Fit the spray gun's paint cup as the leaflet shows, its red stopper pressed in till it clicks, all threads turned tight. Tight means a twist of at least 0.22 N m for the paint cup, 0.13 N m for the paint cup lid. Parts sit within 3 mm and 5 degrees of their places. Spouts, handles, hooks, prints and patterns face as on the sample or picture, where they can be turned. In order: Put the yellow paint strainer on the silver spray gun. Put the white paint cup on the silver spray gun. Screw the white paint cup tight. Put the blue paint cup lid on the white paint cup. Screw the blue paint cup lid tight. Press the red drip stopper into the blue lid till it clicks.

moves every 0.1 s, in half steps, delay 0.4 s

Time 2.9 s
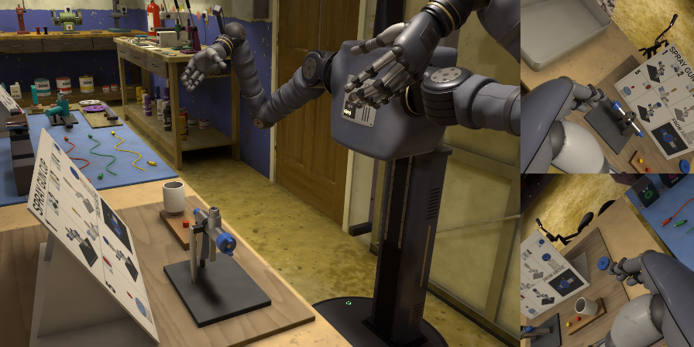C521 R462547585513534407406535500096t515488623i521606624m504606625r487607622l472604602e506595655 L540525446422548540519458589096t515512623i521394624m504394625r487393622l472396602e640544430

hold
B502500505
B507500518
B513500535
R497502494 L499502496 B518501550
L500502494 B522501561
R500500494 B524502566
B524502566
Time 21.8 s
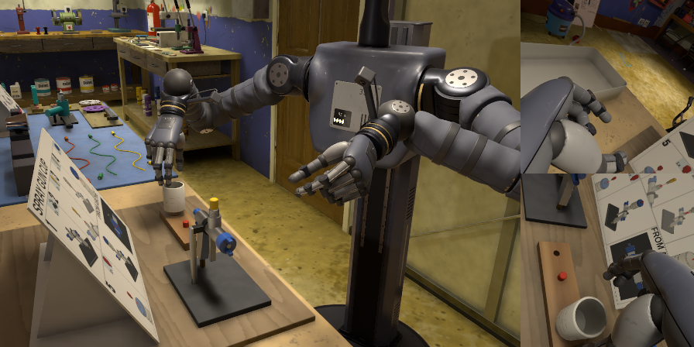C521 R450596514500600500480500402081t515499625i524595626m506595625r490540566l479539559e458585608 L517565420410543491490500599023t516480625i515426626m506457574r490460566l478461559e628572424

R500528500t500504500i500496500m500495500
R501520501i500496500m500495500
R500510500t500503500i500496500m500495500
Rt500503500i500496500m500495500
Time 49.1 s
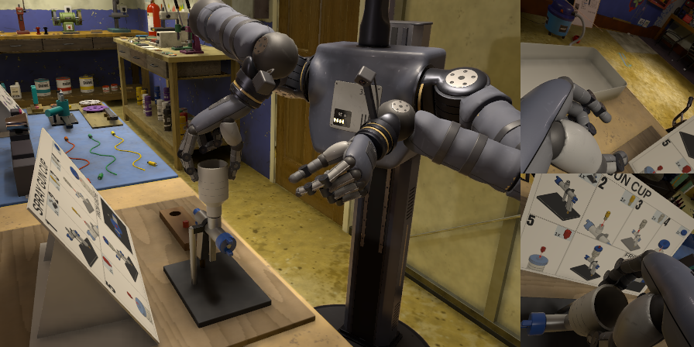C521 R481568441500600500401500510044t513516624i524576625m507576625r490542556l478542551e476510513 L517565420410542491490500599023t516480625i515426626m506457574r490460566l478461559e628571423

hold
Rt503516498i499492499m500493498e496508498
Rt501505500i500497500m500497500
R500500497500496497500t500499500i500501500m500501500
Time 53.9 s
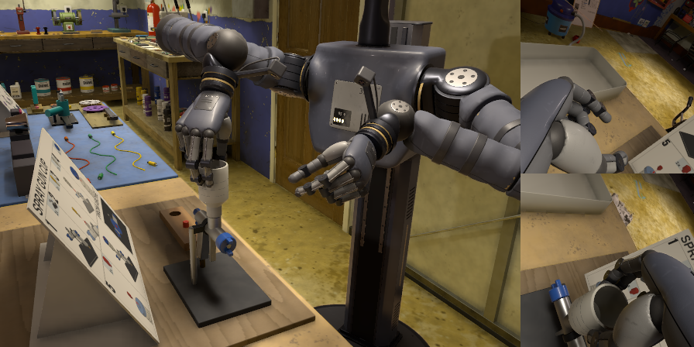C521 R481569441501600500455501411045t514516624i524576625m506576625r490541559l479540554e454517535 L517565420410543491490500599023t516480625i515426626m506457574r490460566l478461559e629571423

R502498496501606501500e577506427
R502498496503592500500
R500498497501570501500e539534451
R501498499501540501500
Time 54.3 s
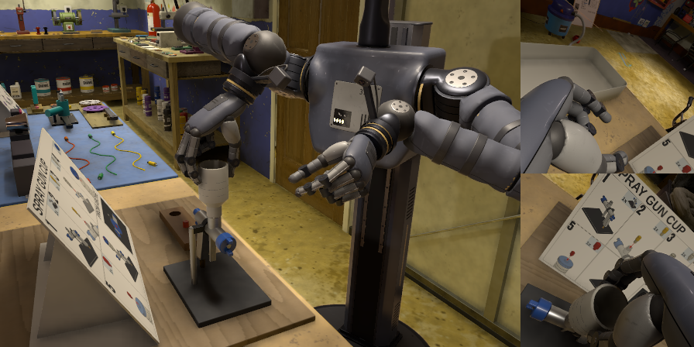C521 R481569441501600500404501471045t514516624i524576625m506576625r490542557l478541551e468511520 L517565420410543491490500599023t516480625i515426626m506457574r490460566l478461559e628571423

hold
Rt506521496r500501499
hold
Rt504516498i499492499m500493498r500501500
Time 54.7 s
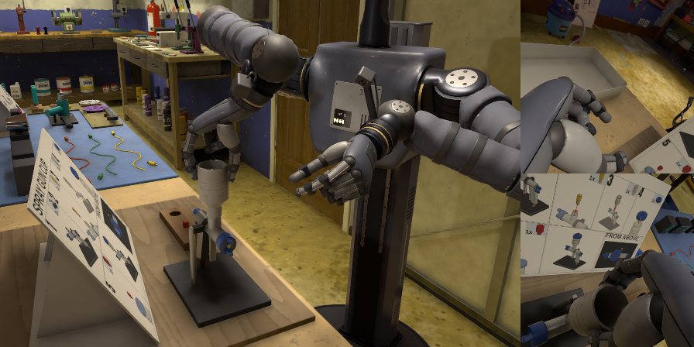C521 R481569441500600500407500537045t513516624i524576625m506576625r490542556l478541551e480515508 L517565420410543491490500599023t516480625i515426626m506457574r490460566l478461559e628571423

Rt501505500i500497500m500497500r500500501e497510497
R500498497501498499500t499499500i500501500m500501500r500499500
R500500497501494499500t499498500i500502500m500502500
R500500497500488500500t500497500i500503500m500503500 L500500500
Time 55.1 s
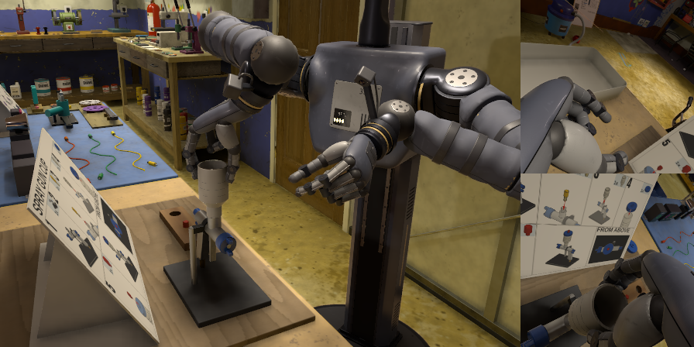C521 R481569441500600500409500542045t514516624i524576625m506576625r490543556l478541551e481516506 L517565420410543491490500599023t516480625i515426626m506457574r490460566l478461559e629571423

R501498499500466500500t501496500i500504500m500504500e489472521
R500500500501442499500i500504500m500505500r500498503l500500503e480456537
R500500503501420499500t501498500m500503500r500499506l500499503
R500500503499402499500r500499505l501498506
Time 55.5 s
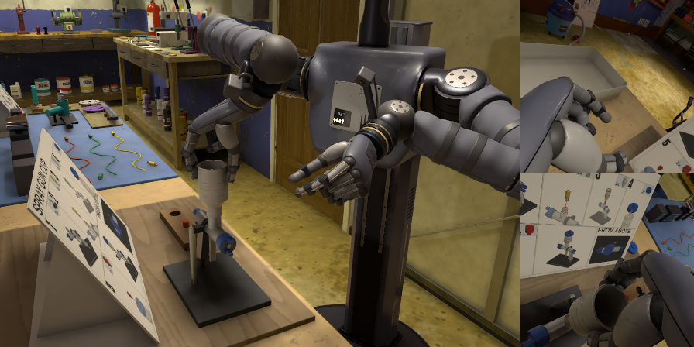C521 R481569441500600501409500541049t513514624i524578625m506578626r490542556l478541551e480517506 L517565420410543491490500599023t516480625i515426626m506457574r490460566l478461559e629571423

R499498501499394499500t501500500
R499498501499392499500r500500502l500500503
R500500500499392499500r500500502l500500502
R500500500500394500500r500500502l500500502e439534569
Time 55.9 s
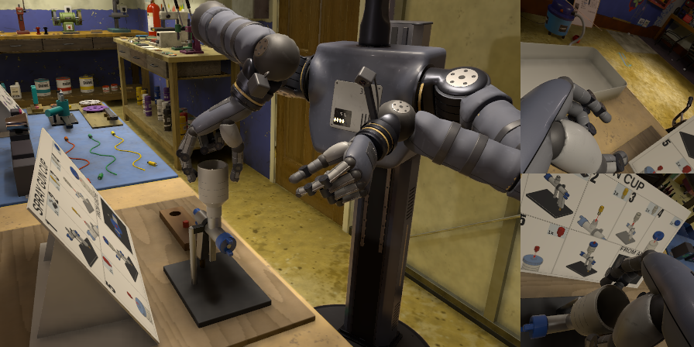C521 R481569441500600501400500501057t514511624i524582626m506583626r490540559l478541553e474511514 L517565420410542491490500599023t516480625i515426626m506457574r490460566l478461559e629571423

R500500500500398500500r500500502
R500500500500404497500r500500502
R497500500500408497500r500500502
R497500500500410497500
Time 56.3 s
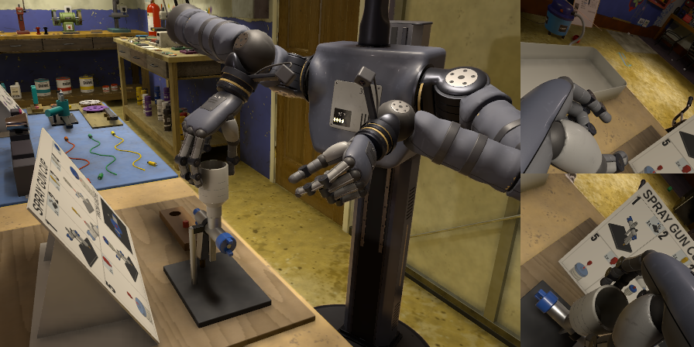C521 R481569441500600501431501428057t515511624i524583626m506583626r490540563l478540558e458514529 L517565420410543491490500599023t516480625i515426626m506457574r490460566l478461559e629571423

R499500499499410499500
R499502499499408499500e499566472
R500502500500404500500
R500502500500398500500
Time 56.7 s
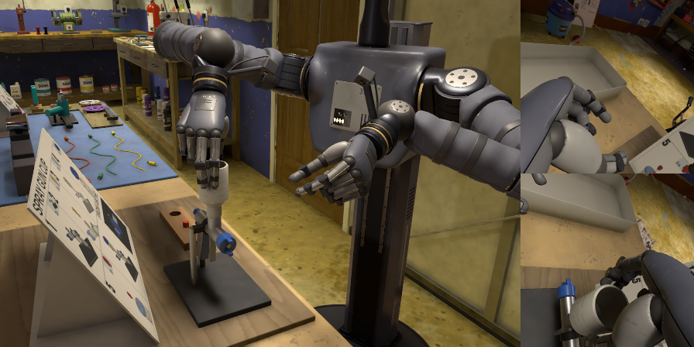C521 R481568441500600501498501400057t515511624i524583626m506583626r490540566l478539559e449524539 L517565420410543491490500599023t516480625i515426626m506457574r490460566l478461559e629571423

R500500500500396500500
R501500499500410500500
R501500499500430500500
R501500501500460500500
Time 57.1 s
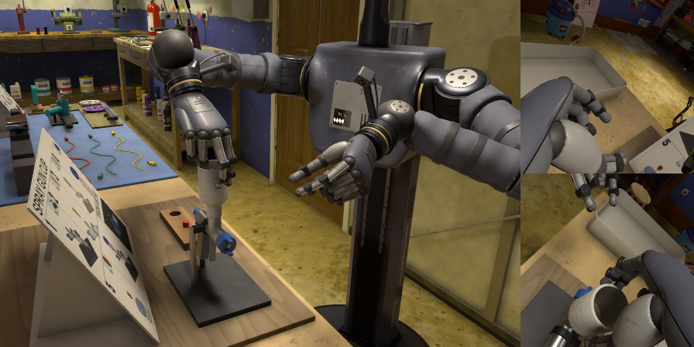C521 R481569441500600501562501422057t515511624i524583625m506583626r490540566l478539559e449537533 L517565420410543491490500599023t516480625i515426626m506457574r490460566l478461559e628571423

hold
hold
hold
Rt500505500i500496500m500496500
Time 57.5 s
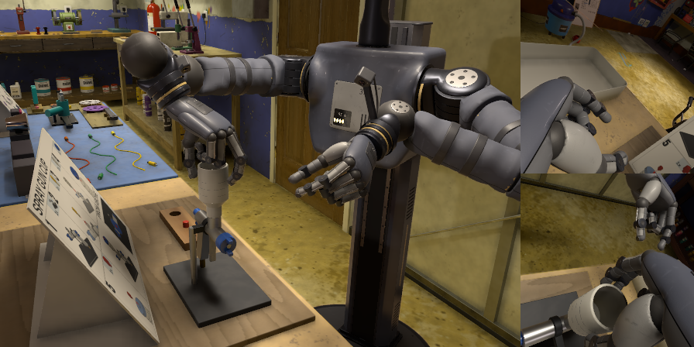C521 R481569441501600501597500477057t515511624i524583625m506583626r490540566l478539559e459540518 L517565420410543491490500599023t516480625i515426626m506457574r490460566l478461559e628571423

R500500500500502500500i500495500m500495500e497492506
R500500500500508500500t500505500i500495500m500495500
R499498501500516500500t500499500i500495500m500495500
R500500500500532500500i500495500m500494500
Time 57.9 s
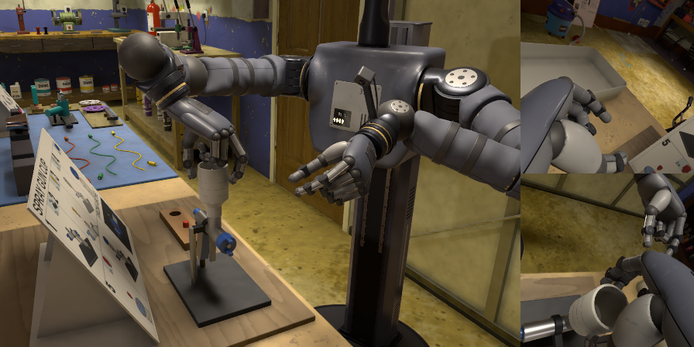C521 R481569441501600501599500483057t515511624i524583625m506583626r490540566l478539559e460540516 L517565420410543491490500599023t516480625i515426626m506457574r490460566l478461559e628571423

R500500500499548501500t501501500i500499500m500499500
R499500501499568501500t501509499i499497499m500497498r500500499l501500499
R496500501500586500500t501518498i499494499m500494498r500500497l501500497e457486572
R499500501500592500500t502521496i499490498m500491497
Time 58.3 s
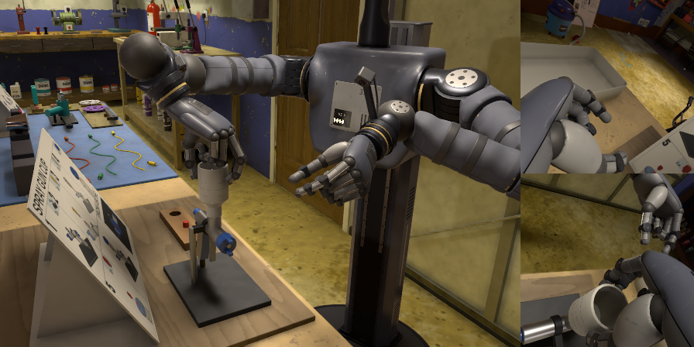C521 R481569441501600501597500477048t514514624i524577626m506577626r490540566l478539559e459539518 L517565420410543491490500599023t516480625i515426626m506457574r490460566l478461559e628571423

R500500500500592500500t501519497r500500497l500500497
R500498500500592500500t501519496i498487498m500489497r500500497
R500498500500592500500i498488498r500500497l501501498e502444523
R501498501500592500500r500500497l501501498
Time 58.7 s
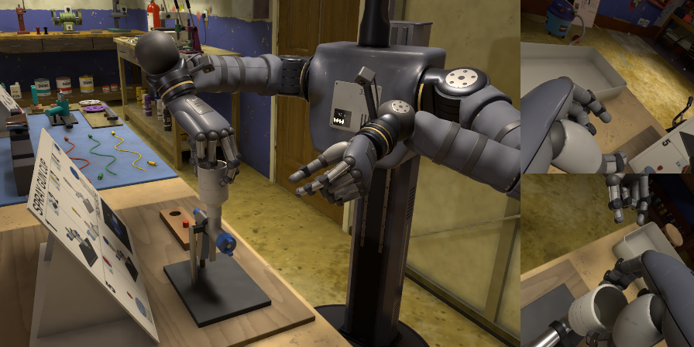C521 R481569441500600501575501434045t515516624i524577625m506576625r490540565l479539558e451538530 L517565420410543491490500599023t516480625i515426626m506457574r490460566l478461559e629571423

R501498501500590500500
R500498500500576500500r500501497l500500498
R501498499500560500500e524468476
R501498499500534500500
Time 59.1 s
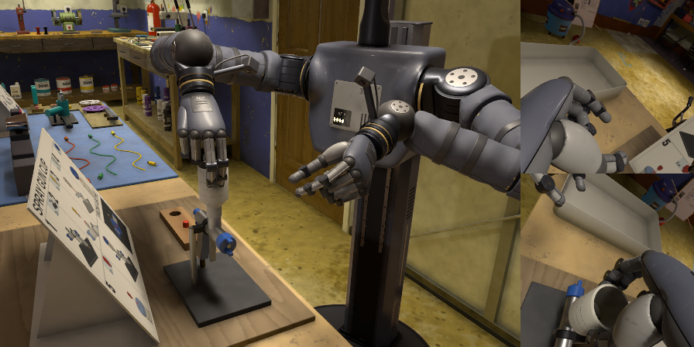C521 R481569441500600501515501401044t514516624i524576625m506575625r490540561l479540555e448529538 L517565420410543491490500599023t516480625i515426626m506457574r490460566l478461559e629571423

R500498500500512500500t502521497m500490498r500501499l500501499
hold
hold
R501498501500512500500t503525495i499488498m500489497r499501499
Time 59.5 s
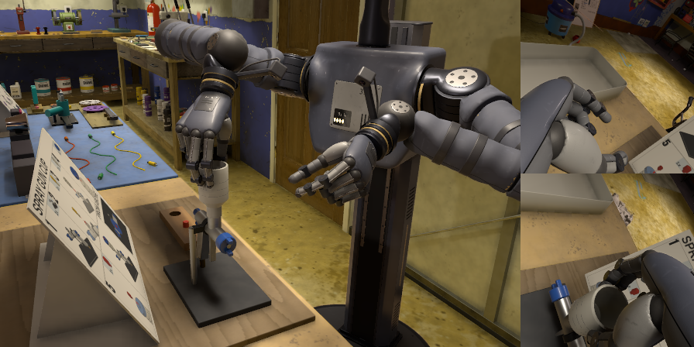C521 R481569441500600500459501409044t514516624i524575625m506575625r490541558l479540552e452520535 L517565420410543491490500599023t516480625i515426626m506457574r490460566l478461559e628571423

R501498501500526500500t504530493i498485497m500486496
R500498500500532500500t504530492m500485495r500501499
R501498499500532500500t504530492r500501499l500500499
R501498499501532501500
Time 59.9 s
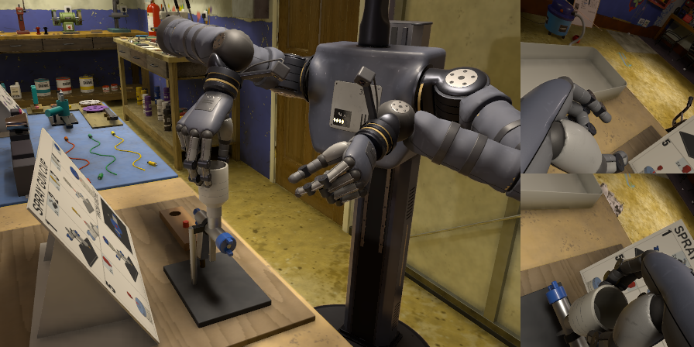C521 R481569441500600500455501411044t514516624i524575625m506575625r490541557l479541552e453519534 L517565420410543491490500599023t516480625i515426626m506457574r490460566l478461559e628571423

R500498500501532501500
R500498500500532500500e521486478
R500498500500532500500
R501498501500532500500
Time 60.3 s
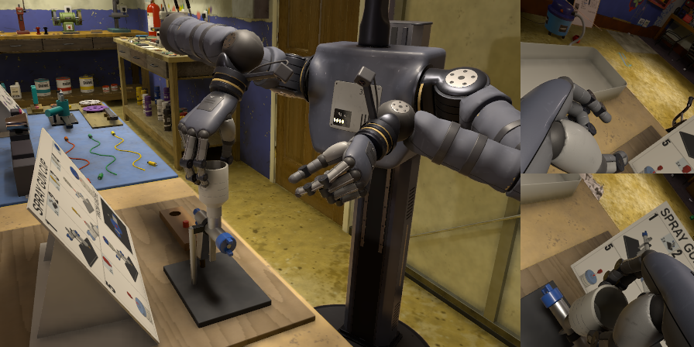C521 R481569441501600500437501423044t513516624i524575625m506575625r490542556l478542551e456518531 L517565420410543491490500599023t516480625i515426626m506457574r490460566l478461559e628571423

R501498501500532500500
R500498500501532501500t507530492
R500498500501534501500
R501498501500534500500
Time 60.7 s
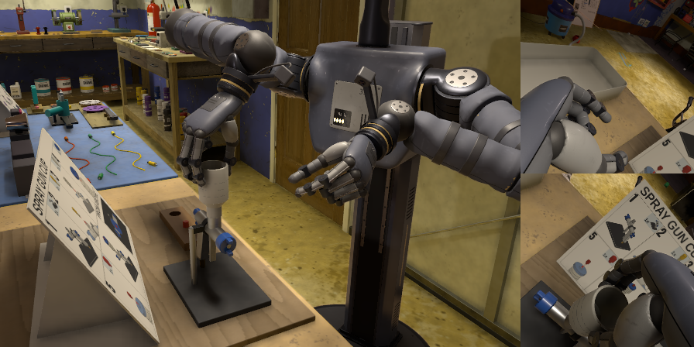C521 R481569441500600500420501440044t512516624i524575625m506575625r490543556l478542551e460515526 L517565420410543491490500599023t516480625i515426626m506457574r490460566l478461559e628571423

R501498501500532500500t512530493i498485497e524494478
R500498503500534500500
R500498503500534500500t518530493i497486497m498483495
R501498501500494500500
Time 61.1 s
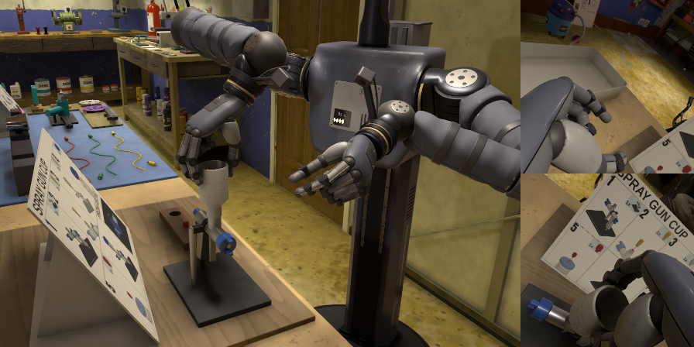C521 R481569441500600501408500461043t509516624i524575625m507575625r490543556l478542551e465515521 L517565420410543491490500599023t516480625i515426626m506457574r490460566l478461559e628571423

Rt524530493
hold
Rt522531492i496485497
hold
